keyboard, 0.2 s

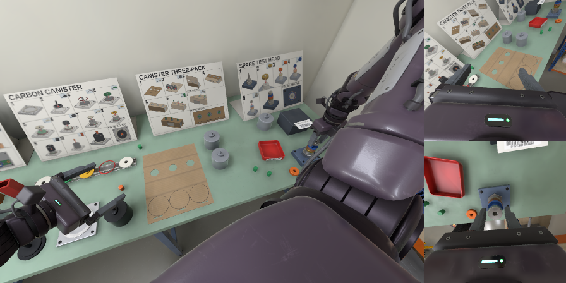R 435 539 459, 0 100 0, 96 0 28, 42. L -286 415 209, 42 45 79, 74 34 -58, 110. Base. Camera 653, 0 76 65, 100 0 0

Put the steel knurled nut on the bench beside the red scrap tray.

R> s1 e23
